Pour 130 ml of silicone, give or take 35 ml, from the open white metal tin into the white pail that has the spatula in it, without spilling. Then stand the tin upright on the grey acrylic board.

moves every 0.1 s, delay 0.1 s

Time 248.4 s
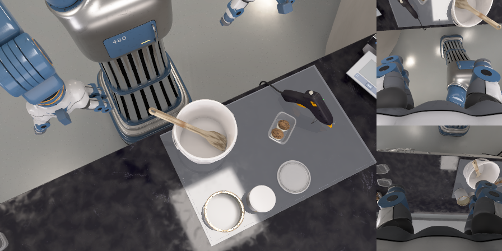C574 R439665305500600500590500543114t500428616i515570617m485570617e395603368 L535656363500600500410500457114t500572616i515429617m485429617e508599436

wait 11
R503503498499502499500
R507508493498505499500
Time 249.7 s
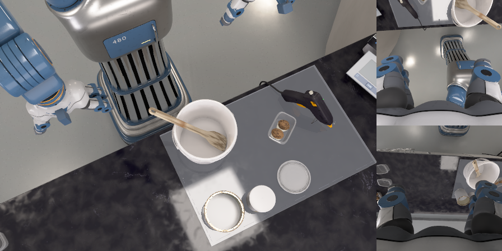C574 R439665305500600500590500543114t500428616i515570617m485570617e395603368 L535656363500600500410500457114t500572616i515429617m485429617e508599436

R512513489497508498500
R518518485495511496500e504508488
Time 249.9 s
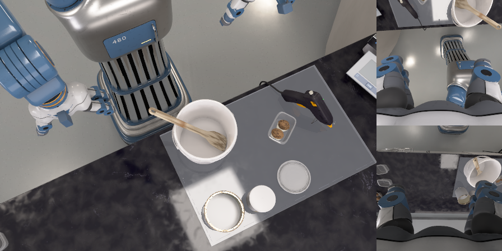C574 R441667303501600498592500539114t500428616i515570617m485570617e397604366 L535656363500600500410500457114t500572616i515429617m485429617e508599435

R522523482495513494500e503511484
R526528480495516492500e506514482 L499499501
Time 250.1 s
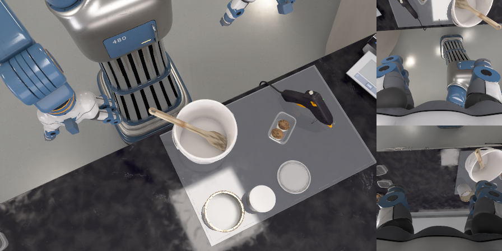C574 R444671301503600495594499533114t500428616i515570617m485570617e397605365 L536656363500600500410500457114t500572616i515429617m485429617e508599435

R531532478494519489500e507517481
R536534477495521486500e507519479
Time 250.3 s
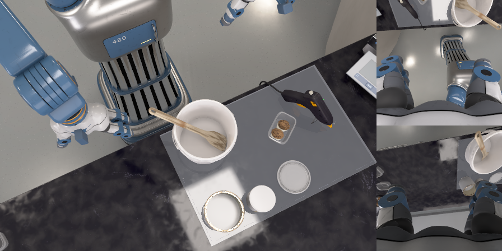C574 R450677296508599491597494522114t500428616i515570617m485570617e398609361 L535656363500600500410500457114t500572616i515429617m485429617e508599436

R539536478497523483500e506522477
R542537479498525480500e505525477 L500500500
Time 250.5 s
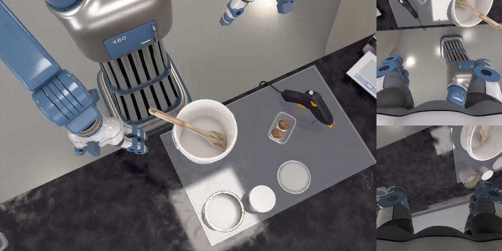C574 R458684291516598486599485506114t500428616i515570617m485570617e400613356 L535656363500600500410500457114t500572616i515429617m485429617e508599436

R544536481500527477500e503529476
R546533484503528473500e501531476
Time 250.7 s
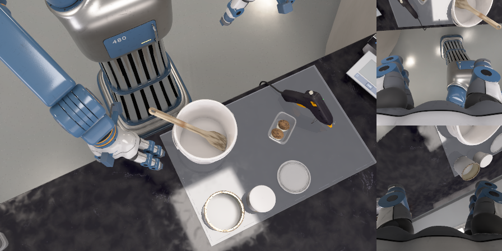C574 R467693286526594480595471488114t500428616i515570617m485570617e402618351 L535656363500600500410500457114t500572616i515429617m485429617e508599436

R546529486507528470500e500533477
R544525488510528468500e498535478
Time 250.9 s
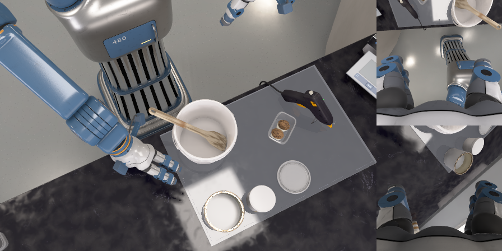C574 R477700283539589476583454468114t500428616i515570617m485570617e402625346 L535656363500600500410500457114t500572616i515429617m485429617e508599436

R541519490513528466500e496536480
R537513492515527465500e494537482
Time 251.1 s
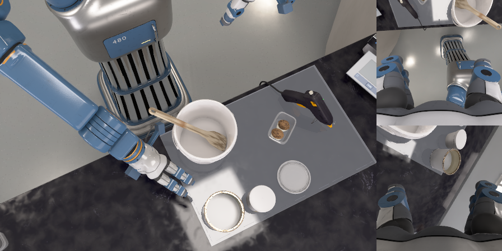C574 R487706280553580472562441449114t500428616i515570617m485570617e402633341 L535656363500600500410500457114t500572616i515429617m485429617e508599436

R532507492517525464500e493538484
R526502492519523464500
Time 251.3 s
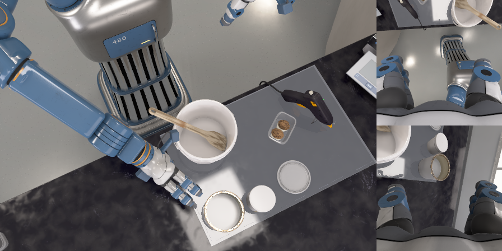C574 R495709278566568468533435432114t500428616i515571617m485570617e401641337 L535656363500600500410500457114t500572616i515429617m485429617e508599436

R520498491519521464500
R514494491519518466500e491536490
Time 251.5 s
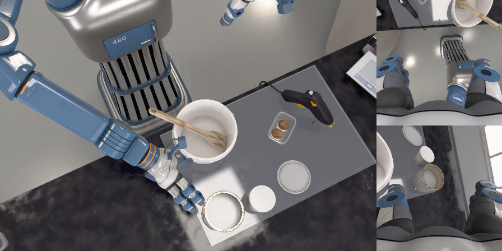C574 R501710276577553464503441419114t500428616i515571617m485570617e400649334 L535656363500600500410500457114t500572616i515429617m485429617e508599436

R508492491518515469500e491532493
R504490492516513471500e492528495
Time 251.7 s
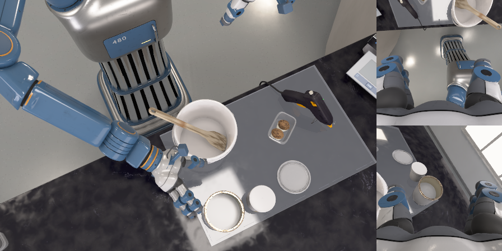C574 R504709274583538459478456413114t500428616i515571617m485570617e398656332 L535656363500600500410500457114t500572616i515429617m485429617e508599436

R501491492514511475500e493523497
R498492493511508479500e494519498
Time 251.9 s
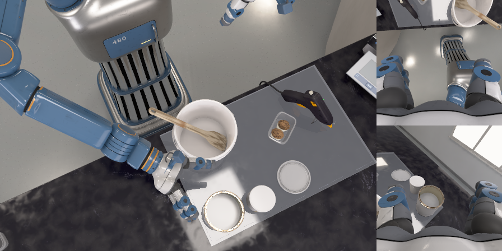C574 R505707272586525455461474412114t500428616i515571617m485570617e397662331 L535656363500600500410500457114t500572616i515429617m485429617e508599436

R497494495508506483500e495515499
R497496496506504488500
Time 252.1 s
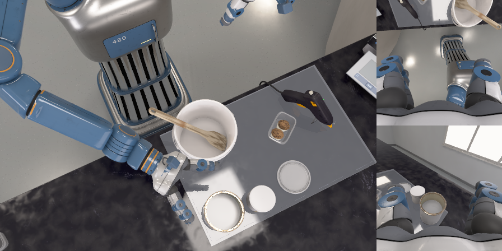C574 R505705270586515451452489413114t500428616i515571617m485570617e396666330 L535656363500600500410500457114t500572616i515429617m485429617e508598436

R499497498503502494500
R499499499501501498500
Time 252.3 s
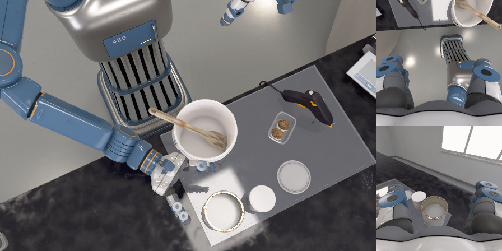C574 R505704269585510449449498414114t500428616i515571617m485570617e395669330 L535656363500600500410500457114t500572616i515429617m485429617e508598436

R500500501
hold
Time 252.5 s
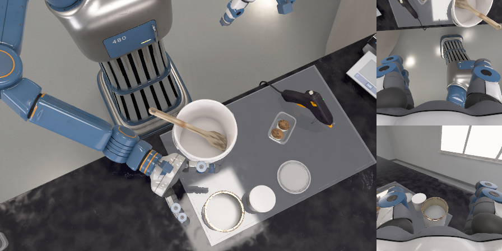C574 R504704269585509448448500415114t500428616i515571617m485570617e395670330 L535656363500600500410500457114t500572616i515429617m485429617e508598436

hold
hold
R500503501e501503500 L500503501e500505500
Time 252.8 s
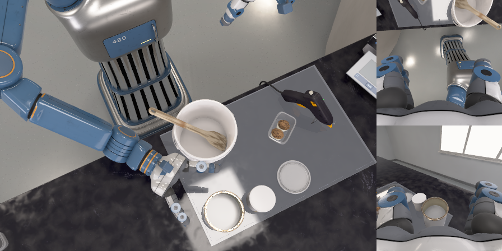C574 R504704269585509448448500415114t500428616i515571617m485570617e394670330 L535656363500600500410500457114t500572616i515429617m485429617e508598436

R500509501e501509500 L500509501e500511500
R500516501e500516500 L500516500e500517500
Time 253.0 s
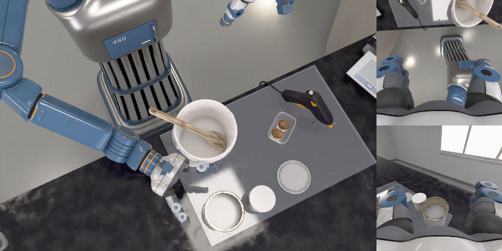C574 R504706269585509448448500415114t500428616i515571617m485570617e395670330 L535657363500600500410500457114t500572616i515429617m485429617e508599436

R500521500e500521500 L500521500e500520500
R500526500e501525500 L499526500e500521500
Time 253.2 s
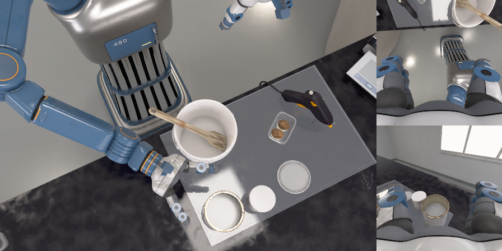C574 R504710269585509448448500415114t500428616i515571617m485570617e395674330 L536661363500600500410500457114t500572616i515429617m485429617e508603436

R500525500e500525500 L499524500e500521500
R499521500e500522500 L500521501e500521500
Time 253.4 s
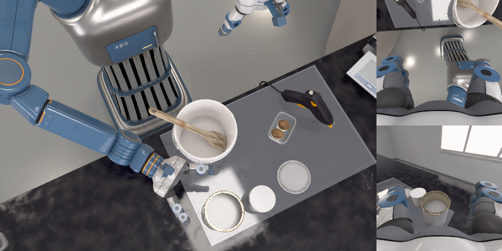C574 R505716269585509448448500414114t500428616i515571617m485570617e395679330 L535667363500600500410500457114t500572616i515429617m485429617e508607435

R499519500e500520500 L500520501e500521500
R500519501e500520500 L500520501e500520500
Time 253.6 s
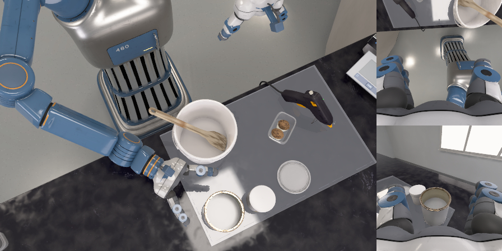C574 R504720269585509448448500415114t500428616i515571617m485570617e395684330 L536672363500600500410500457114t500572616i515429617m485429617e508612435

R500520501e500520500 L500520501e500520500
R500520500e500520500 L499520501e500520500
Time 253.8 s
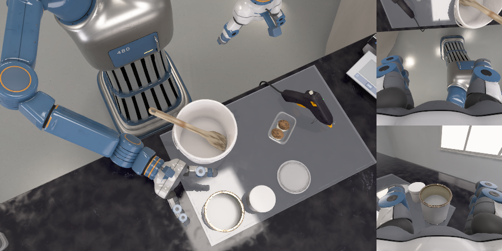C574 R504725269585509448448500415114t500428616i515571617m485570617e395689330 L536676363500600500410500457114t500572616i515429617m485429617e508617435

R500519500e500520500 L499519500e500520500
R500518500e500519500 L500518500e500520500
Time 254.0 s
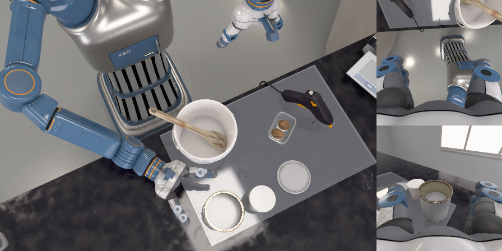C574 R504729269585509448448500415114t500428616i515571617m485570617e395693330 L535681363500600500410500457114t500572616i515429617m485429617e508621436

R500519500e500519500 L500519501e500520500
R500519501e500519500 L500519501e500520500
